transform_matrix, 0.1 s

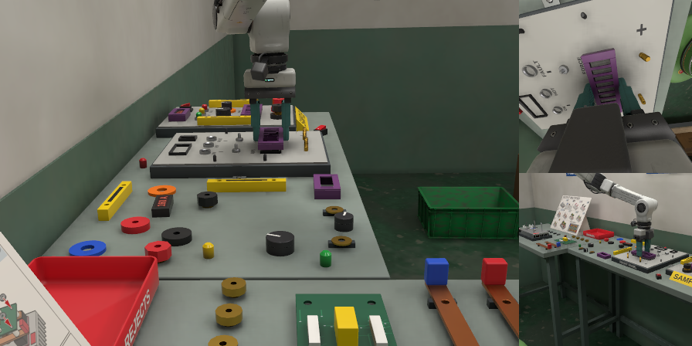R 681 -248 50, 0 0 -100, -100 7 0, 46. Base. Camera 734 823 310, -3 -95 -30, -100 3 -3
matrix: -0.072 -0.997 -0.004 0.681 -0.997 0.072 0.003 -0.248 -0.003 0.004 -1.000 0.050; gripper: 0.046
base: 0.000 0.000 0.000

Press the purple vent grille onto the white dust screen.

matrix: -0.072 -0.997 -0.003 0.681 -0.997 0.072 0.003 -0.248 -0.003 0.003 -1.000 0.045; gripper: 0.036
